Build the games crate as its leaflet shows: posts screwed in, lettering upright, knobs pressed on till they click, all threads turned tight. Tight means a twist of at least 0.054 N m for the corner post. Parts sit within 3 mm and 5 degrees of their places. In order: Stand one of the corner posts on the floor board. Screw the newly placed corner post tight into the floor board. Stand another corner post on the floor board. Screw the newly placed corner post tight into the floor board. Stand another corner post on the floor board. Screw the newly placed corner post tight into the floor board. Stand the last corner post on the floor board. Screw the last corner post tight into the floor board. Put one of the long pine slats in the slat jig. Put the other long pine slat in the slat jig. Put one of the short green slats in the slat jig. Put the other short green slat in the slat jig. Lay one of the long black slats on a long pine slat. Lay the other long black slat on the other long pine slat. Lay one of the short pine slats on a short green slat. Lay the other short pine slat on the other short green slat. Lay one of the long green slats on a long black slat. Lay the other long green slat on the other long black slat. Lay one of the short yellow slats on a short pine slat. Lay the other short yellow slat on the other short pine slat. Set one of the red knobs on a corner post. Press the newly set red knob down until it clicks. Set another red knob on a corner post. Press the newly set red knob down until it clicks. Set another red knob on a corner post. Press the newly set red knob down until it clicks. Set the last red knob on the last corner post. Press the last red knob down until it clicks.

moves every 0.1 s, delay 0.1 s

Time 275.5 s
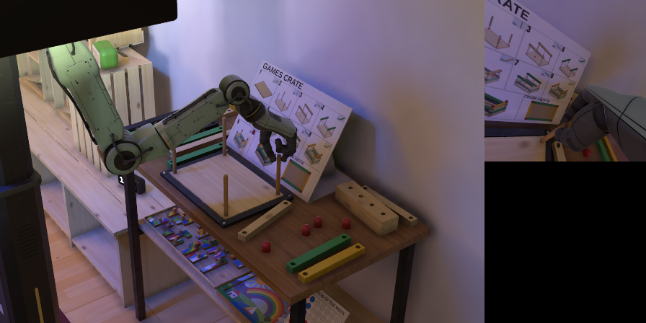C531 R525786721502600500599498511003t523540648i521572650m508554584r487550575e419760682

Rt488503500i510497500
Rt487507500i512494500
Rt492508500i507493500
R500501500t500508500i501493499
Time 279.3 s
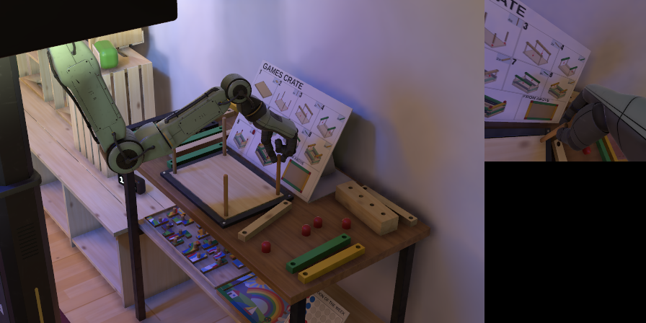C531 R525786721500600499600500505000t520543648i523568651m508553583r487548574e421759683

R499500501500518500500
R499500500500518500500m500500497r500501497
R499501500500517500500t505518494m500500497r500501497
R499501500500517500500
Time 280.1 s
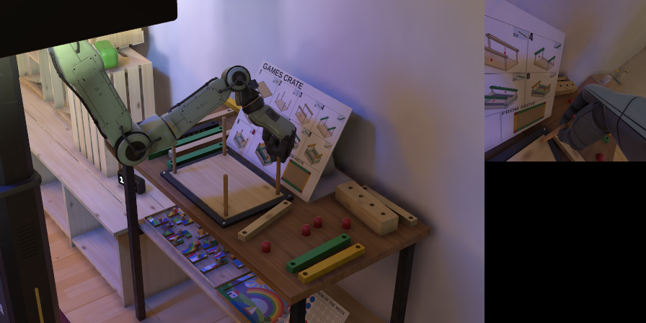C531 R525786722501600500591499458000t517543648i524567651m508554576r487551567e424757689

hold
R499501499500502501500t509518494
R499501499500508501500i503481493
R499501499500514500500
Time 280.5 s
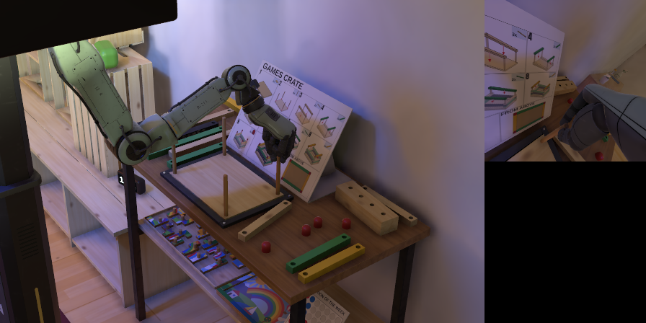C531 R525786722501600499590499457000t517543648i522567650m508554576r487552567e425757690

R499501500500517500500
R499500500500516500500
R499500500500509500500
hold
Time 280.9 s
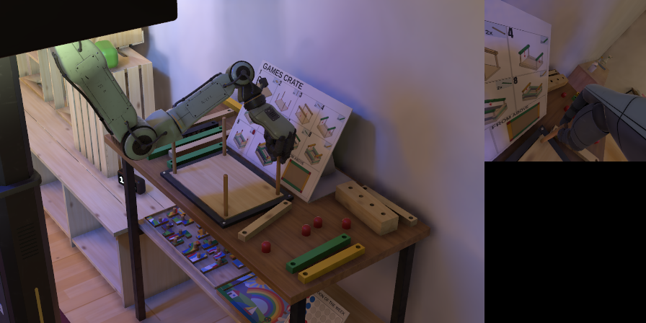C531 R525786722501600500578499437000t517543648i522567651m508554576r487552567e428755693

hold
Rt507512497i502488496
Rt501503499i500497499
Rt500499500i500501500
hold
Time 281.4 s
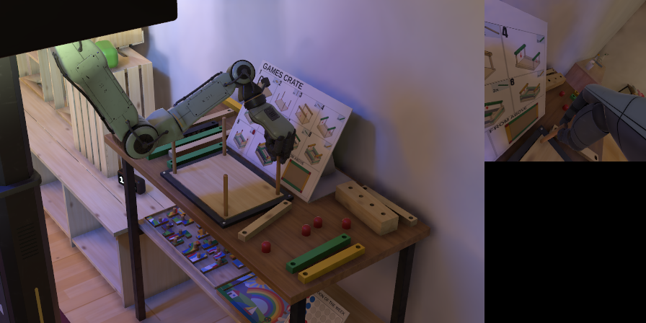C531 R525786722501600500577499436000t517542648i522569651m508554576r487552567e428755694

Rt500499500
Ri500500499
Rt500496500i499503499
Rt501494500i499508499m500499505r500498504
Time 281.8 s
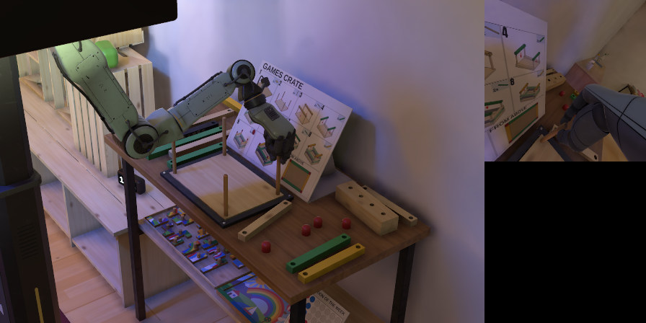C531 R525786722501600500577499436002t517541648i522570651m508554576r487552567e429755694

Rt502495500i499508499r500499506
Rt502498500i499504500m500499509r500499507
Rm500500505r500499507
Ri500499500m499501505r500499506
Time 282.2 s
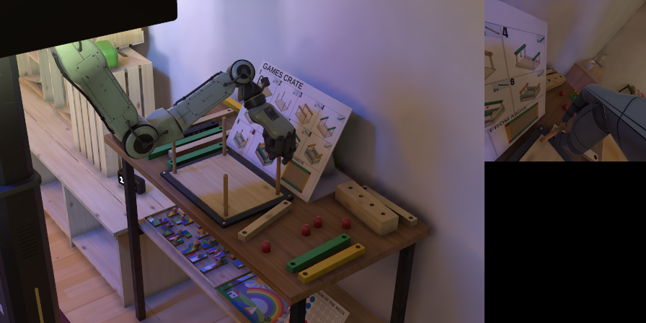C531 R525786722501600500577499436010t519536648i521578650m508552584r487550574e429755694

Rm499500503r500499504
Ri500499500m500500503
Rm500500502
R500502500500499500500m500500502
R500502500500496500500m500500502
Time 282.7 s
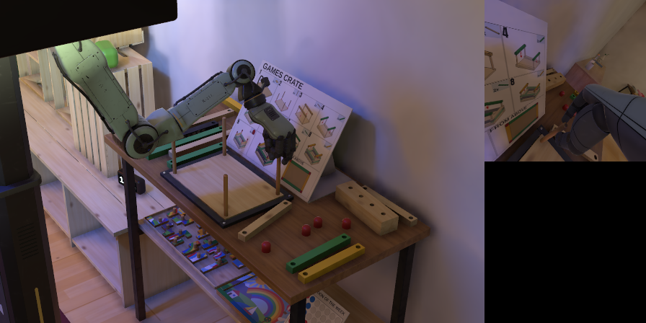C531 R525786722501600500577499436010t519536648i521577650m508553588r487549579e429755694

R500501500500492501500
R500501500500487501500
R500501500500483500500
R500501500500482500500
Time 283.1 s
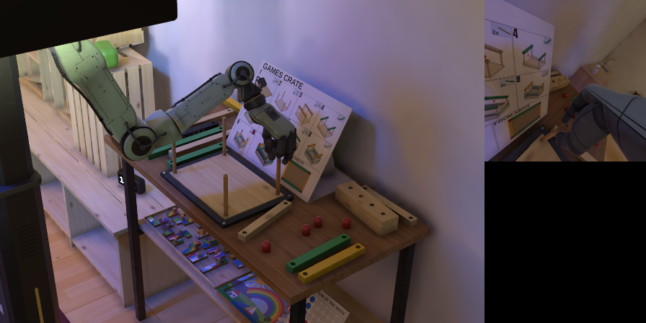C531 R525786722500600500584500446009t519536648i521577650m508552590r487549579e427756692

R501501500501482500500
R501502500501482500500
R500501500500482500500
R500501500500482500500
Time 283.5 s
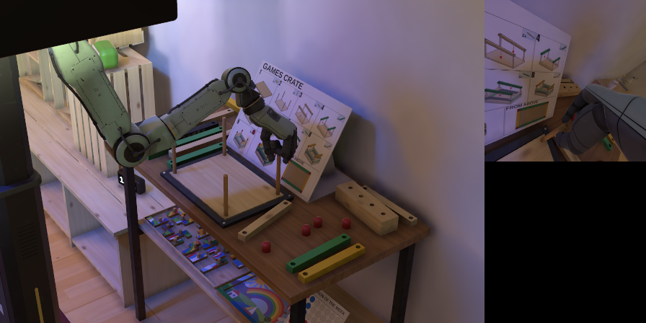C531 R525786722500600500596500471009t519536648i521577650m508552590r487549579e423758687

R500502500501482500500
R500501500501483500500
R500501500501485500500
R500501500500488500500
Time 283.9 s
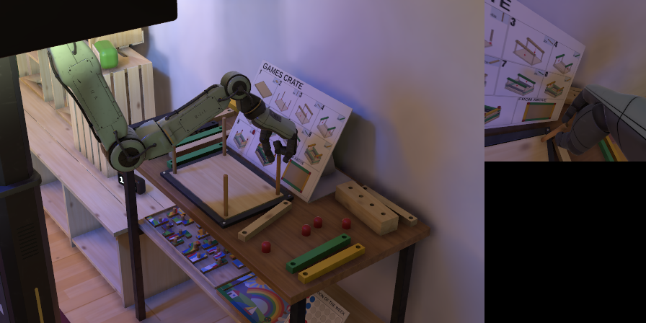C531 R525786722499600500600501498009t519536648i521577650m508552590r487549579e421759684

R500501500500492500500
hold
hold
R500501499500500499500
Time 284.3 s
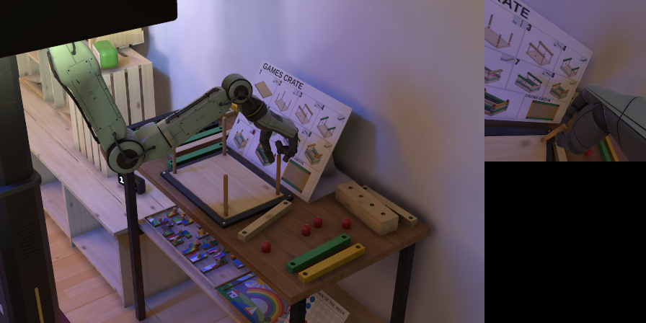C531 R525786722499600500599501511009t519536648i521577650m508552590r487549579e421759683

Rt500503500i500497500
R500501499t500504500i500496500
Rt500504500i500496500
Rt500504500i500495500
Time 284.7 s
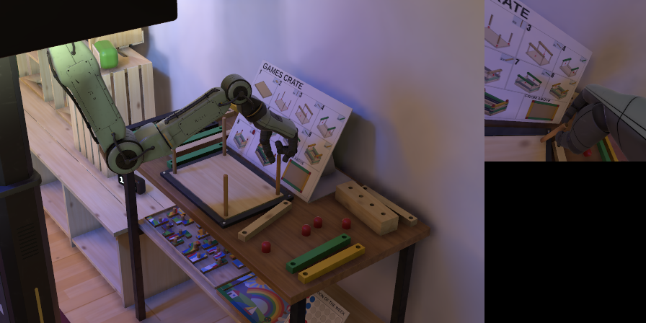C531 R525786722500600500599500511006t519538648i521574650m508552590r487549579e421759682

Rt500503500i500495500
Rt500503500i500495500
R500501500500502500500t500499500i500499500
R500501500500508500500t501506498i501493497m500500499r500500499
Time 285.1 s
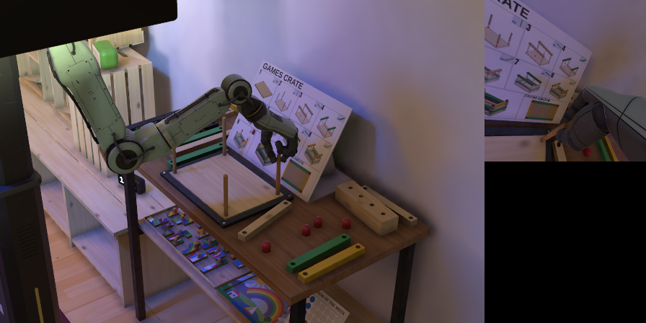C531 R525786722500600500599500511001t519541649i521570651m508553590r487549579e421759682

R500501500500514500500t501513496i502486495m500499496r500500496
R500501500500517500500t502518494i503482493
R499501501500517500500m500500496r500500496
R499501500500517500500t503518494m500500496r500500497
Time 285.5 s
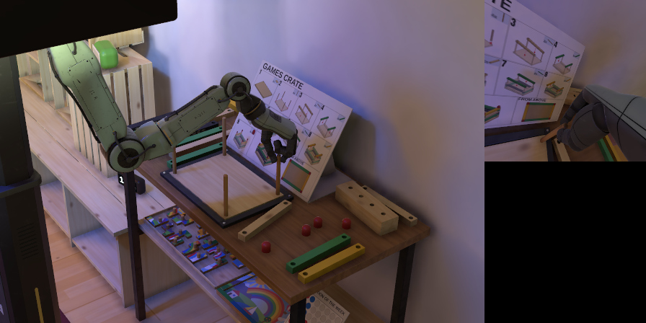C531 R525786722500600500600500493000t518543648i522568650m508552586r487549576e421759684

R499501500500518500500t504517494m500500496r500500497
R500500500500518500500m500500496r500501497
R500500500500516500500t505514496i502486495m500500496r500501497
R499500500499509500500t506514496m500500496r500501497
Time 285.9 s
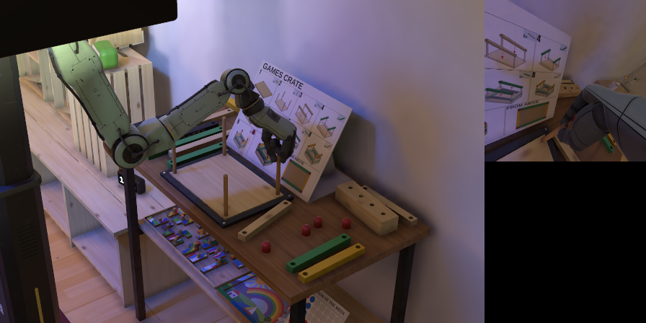C531 R525786722500600501594500466000t516543648i522568650m508552582r487549572e423758688

R499500500499503500500t507515496i503485495m500500496r500501497
Rt508516495i503484494m500501497
Rt508517494i503483493r500501498
R500501500500501500500m500501499r500501499
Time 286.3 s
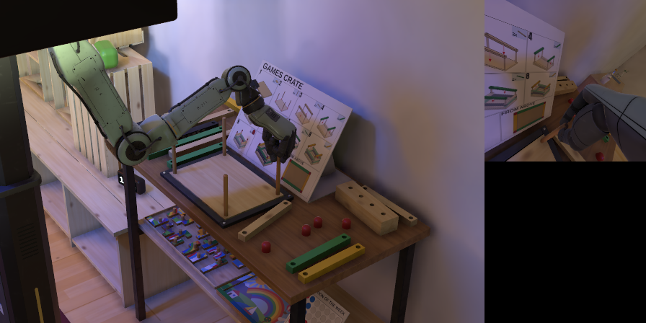C531 R525786722501600500591499458000t516543648i523568650m508553577r487550568e424757689

R500501500500507500500
R499500500500514500500
R499501500500517500500
R499501500500517501500t509518494i501484494
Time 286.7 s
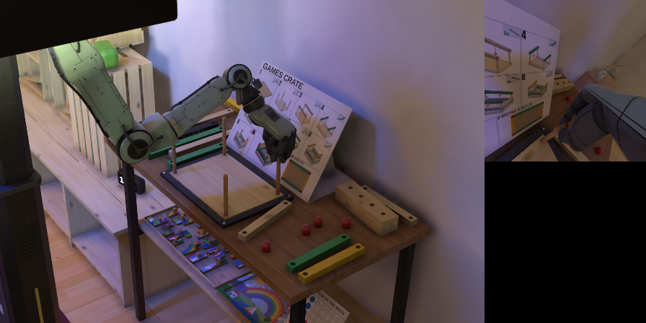C531 R525786722501600500586499449000t516543648i523567650m508554576r487551567e426756691

R499500500500511501500
Rt511517494
hold
hold
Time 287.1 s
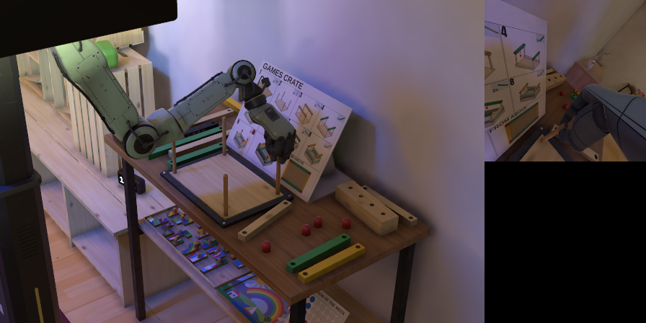C531 R525786721500600500576500435000t516544648i522568650m508554576r487551567e429755693

Rt505511497i501490497
Rt501503499i501497499
Rt499499500i500500499
Ri500501500
Rt500499500
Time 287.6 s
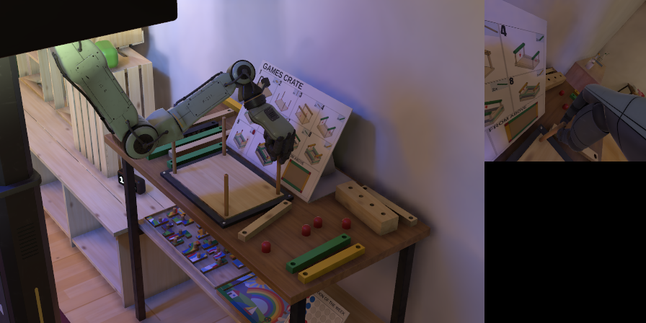C531 R524786721500600500576500435000t519543648i522569650m508554576r487551567e429755693

Rt500499500i500501500
Rt500497500i499502500
Rt501494500i499506499m500499503r500499503
Rt501495500i499506500m500500505r500497507
Rm500497507r500497508
